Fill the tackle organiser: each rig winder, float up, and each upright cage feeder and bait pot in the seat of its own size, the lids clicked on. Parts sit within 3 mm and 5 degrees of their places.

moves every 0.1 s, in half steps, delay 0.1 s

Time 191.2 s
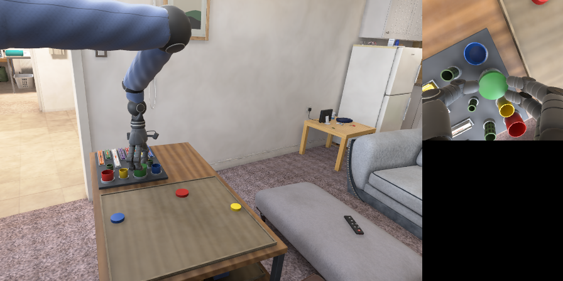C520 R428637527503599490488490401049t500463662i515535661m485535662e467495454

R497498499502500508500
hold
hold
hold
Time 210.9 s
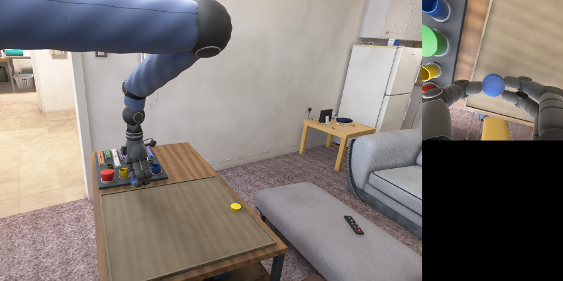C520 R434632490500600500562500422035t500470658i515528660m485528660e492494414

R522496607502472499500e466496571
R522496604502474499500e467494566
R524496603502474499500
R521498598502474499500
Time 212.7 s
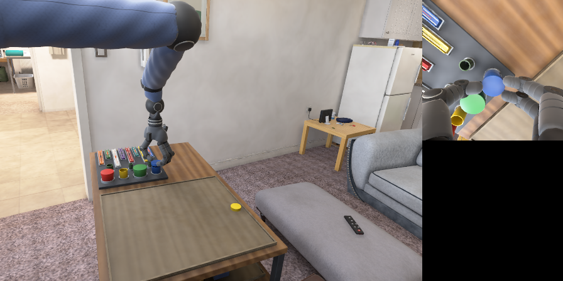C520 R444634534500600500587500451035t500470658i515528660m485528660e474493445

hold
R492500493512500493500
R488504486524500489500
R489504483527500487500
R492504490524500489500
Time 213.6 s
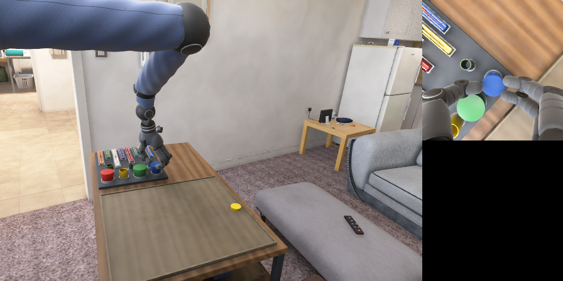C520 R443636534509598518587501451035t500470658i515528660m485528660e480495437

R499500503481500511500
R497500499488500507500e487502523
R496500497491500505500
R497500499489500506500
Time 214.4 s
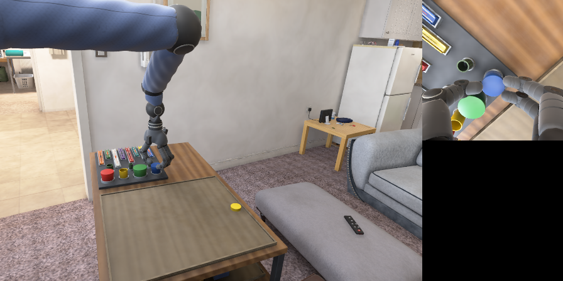C520 R443638534499600501587501451035t500470658i515528660m485528660e474495445

R497500499t500511496i500490496m500490496
R497506499t500512495i500489495
R497512499t500513495i500488495m500488495
R497518499
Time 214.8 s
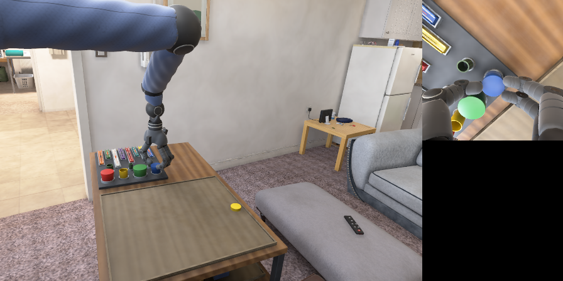C520 R443638534499600501587501451035t500470658i515528660m485528660e474495445

R497520499
R499520498
R499520498
hold
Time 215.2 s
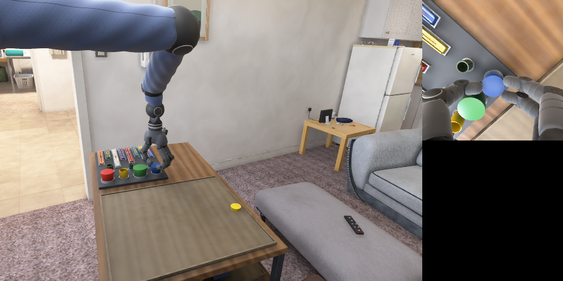C520 R443638534499600501587501451036t500470658i515529660m485528659e474496446

hold
R498512496t500507498i500494499m500494499
R498506496t500500501i500499500m500499500
R496506497t500498500i500501500m500501500
R496504497t500497500i500503500m500503500
Rt500496501i500504500m500504500
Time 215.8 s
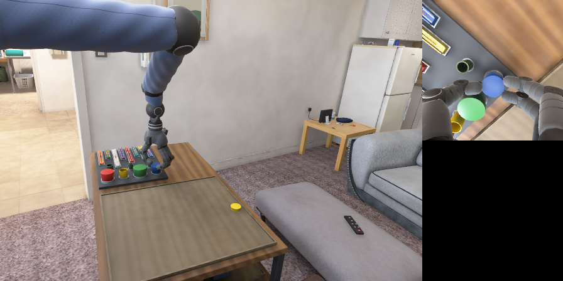C520 R443639534499600501587501451037t500469657i515529660m485528659e474496446

Rt500495503i500506502m500506502
Rt500495503
Rt500497502i500503502
R499494498m500502501
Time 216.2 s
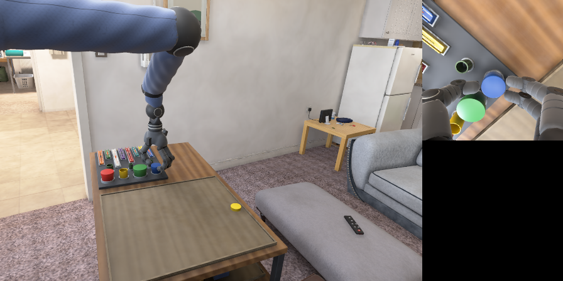C520 R443639534499600501587501451048t500464660i515535661m485534661e474496446

R499484498
R501472497500502500500t500504498i500496498m500497499
R519464485500508500500i500497499m500497499
R540466469500512500500i500497499m500497499
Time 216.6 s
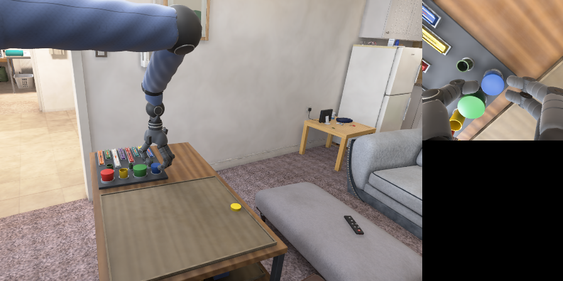C520 R443637534499600501587501451050t500463660i515536662m485536662e475495445

R564480451500518500500t500503498i500498498m500498498
R579492441498520501500t500507497i500494497m500494497
R588498436497522499500t500500501i500499500m500499500e536500437
R588498436499522498500i500501501m500501501e534496436
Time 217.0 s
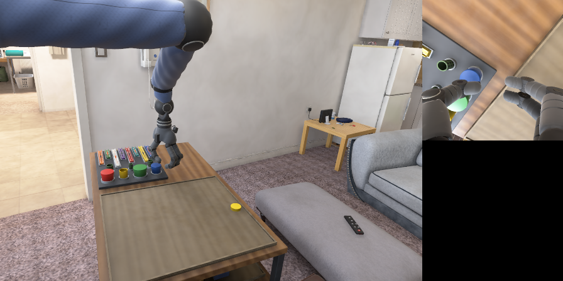C520 R456632525499600501580502441039t500469657i515531659m485531659e482492433

R586496437500522500500
R586494437500522500500
R588498436499522498500t500499500
R590498435499522498500
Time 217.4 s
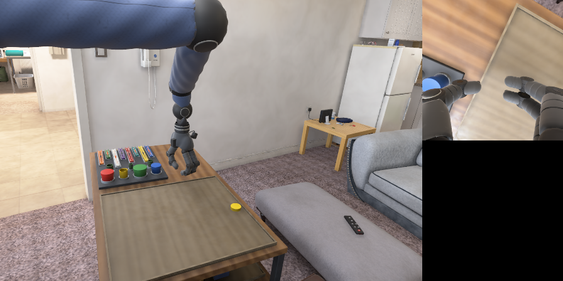C520 R476632512499600501570502428042t500467659i515531660m485531660e490492417

R588498436499522498500
R588498436499522498500
R588496436499522498500e516500446
R588496436500522500500
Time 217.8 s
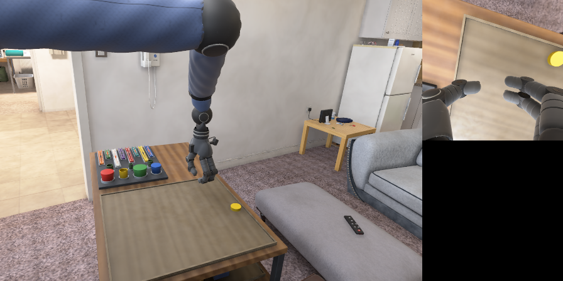C520 R495632498500600501557501418042t500467659i515531660m485531660e496493403

R588496436500522500500
R586496437499522498500
R586500437499522498500
R581508440499520498500
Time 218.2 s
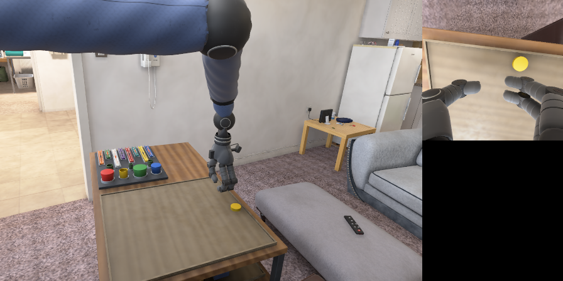C520 R515632485499600501543501410042t500467659i515531660m485531660e499493390

R557532455499518498500
R533550473499516498500e500532509
R513550491499510498500
R504534498499506498500
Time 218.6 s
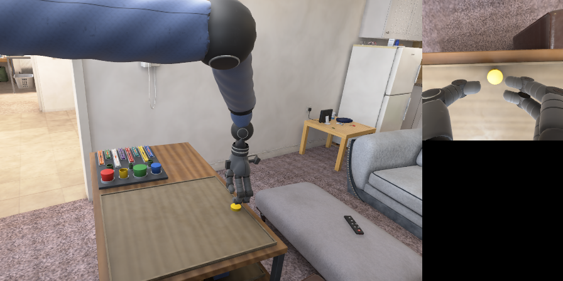C520 R528639475499600500530500404042t500467659i515531660m485532660e500497385

R496520497
R496508497
R496502497502500499500
hold
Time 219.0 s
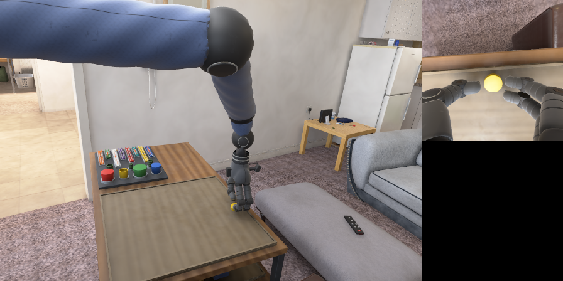C520 R529645475500600500527500404042t500467659i515531660m485532660e499500387

hold
hold
hold
hold
R498496501
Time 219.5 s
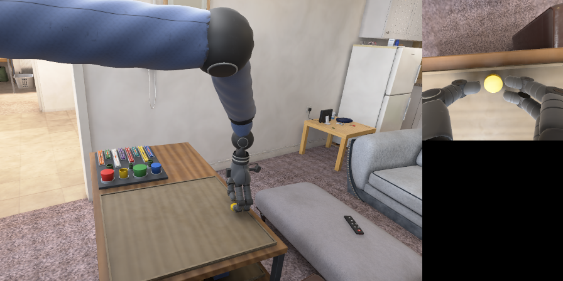C520 R529645475500600500527500404042t500467659i515531660m485532660e499500387

hold
hold
hold
R497502499
R496508502
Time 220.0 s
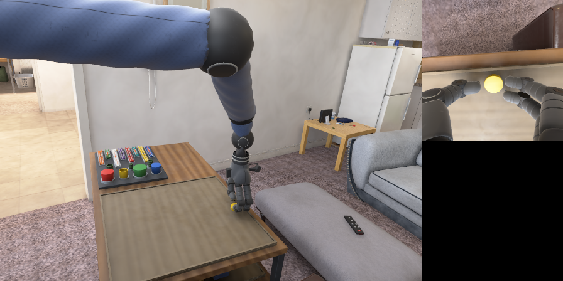C520 R529645475500600500527500404042t500467659i515531660m485532660e499500387

R496512502
R496510500
R496506497
hold
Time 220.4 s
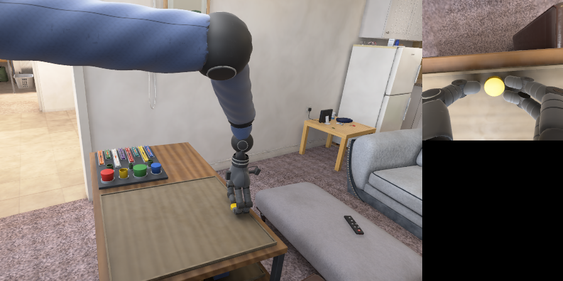C520 R529648475500600500527500404042t500467659i515531660m485532660e499502388

R497496499
Rt500505500i500496500m500496500
Rt500506500i500495500m500495500
Ri500495500m500495500
Rt500503500i500495500m500495500
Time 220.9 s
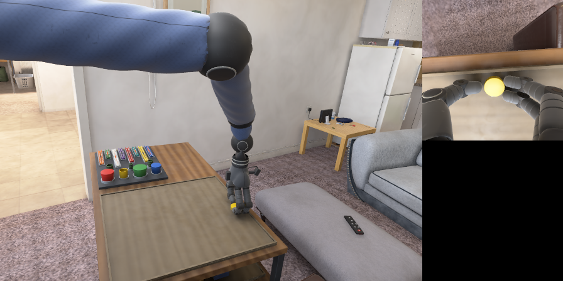C520 R529649475500600500527500404036t500470659i515529660m485529660e499502388

Rt500498500i500495500m500495500
Rt500499499i500499500m500499500
Rt500503498i500498499m500498499
Rt500508496i500496497m500496497
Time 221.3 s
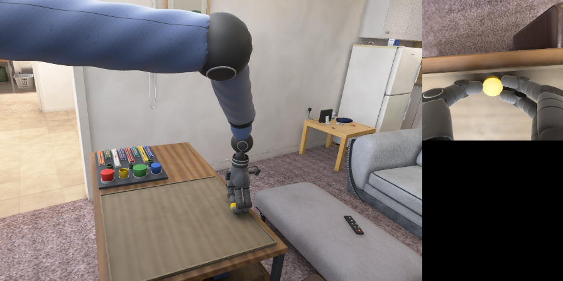C520 R529649475500600500527500404032t500470659i515525660m485525660e499502388

Rt500509496i500495497m500495497
Rt500509497i500493498m500493498
hold
Ri500492497m500492497
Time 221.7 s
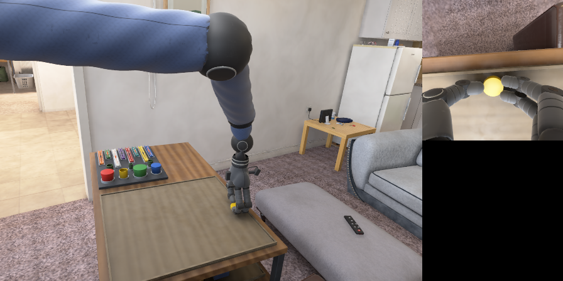C520 R529649475500600500527500404029t500473658i515525660m485525660e499502388

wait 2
R497496499
R497494499
R497490499
R497484499
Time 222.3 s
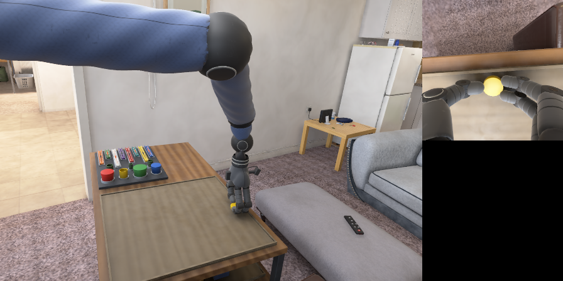C520 R529648475500600500527500404029t500473658i515524660m485525660e499502388

R496476500
R490466503
R472456511500502500500
R449452519
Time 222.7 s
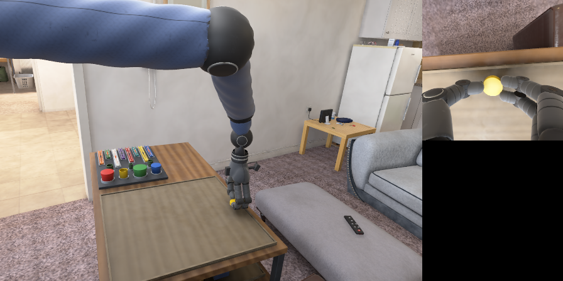C520 R528643476500600500527500404029t500473659i515524660m485524660e500500386

R422456529500502500500
R405464536500504500500
R397474538498504501500
R395480541
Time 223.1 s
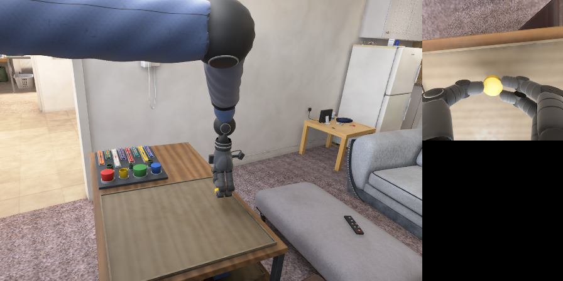C520 R511635482501600501524501403029t500473659i515524660m485524660e500496386

R394486539498502501500
R394490540498504501500e488492554
R391492539
R392494540500502500500
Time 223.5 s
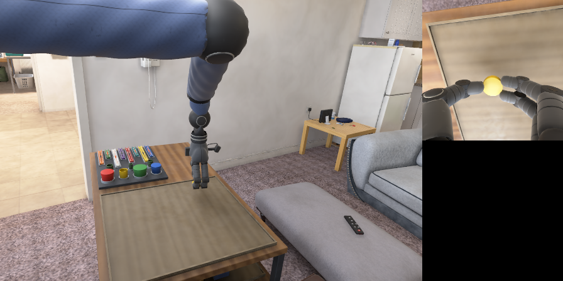C520 R489633491500600500522500403029t500473659i515524660m485524660e498495395

R394496540500504500500
R392496541501504502500e483510557
R391498539e482506562
R391496539500502500500
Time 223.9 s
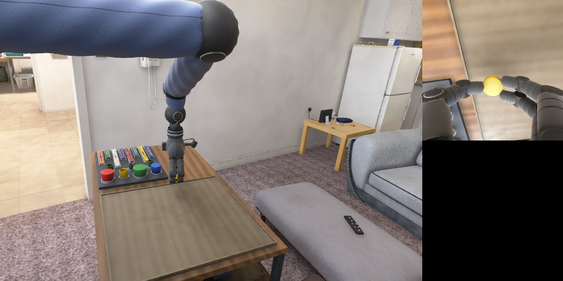C520 R466633499500600500520500402029t500473659i515524660m485524660e495496406

R392496540500504500500
R392498540
R394498540501504502500
R392496540e465512574
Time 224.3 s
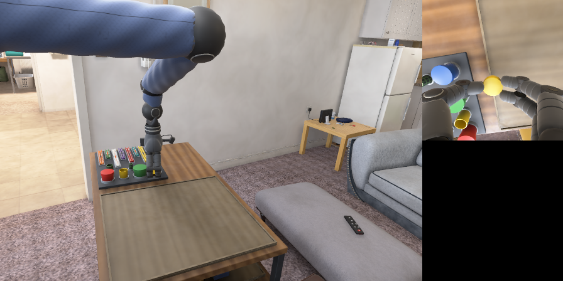C520 R444633508501600500518500402029t500473659i515524660m485524660e489498421

R396496539498502501500e459508579
R394496540498502501500e455512577
R407496535500504500500e461514562
R422498529e465512553
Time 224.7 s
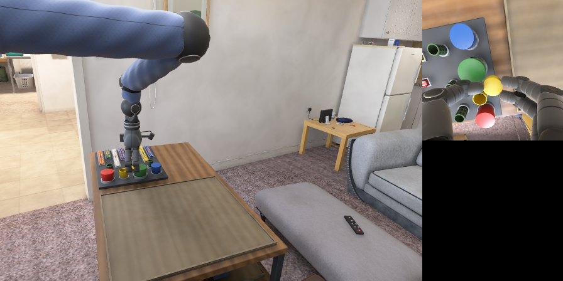C520 R422632516500600499516499401029t500473659i515524660m485524660e480500437

R442502518
R460496515
R479500507
R491506500
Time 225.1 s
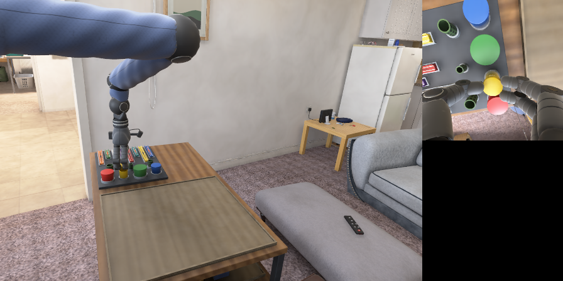C520 R411633520500600500515499401029t500473659i515524660m485524660e474501446

R497506499
R499504498
R497500499
hold
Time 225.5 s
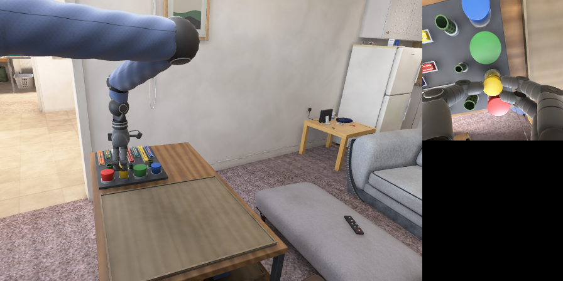C520 R411634520500600499515499401029t500473659i515524660m485524660e473502446

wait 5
R499498498
hold
hold
hold
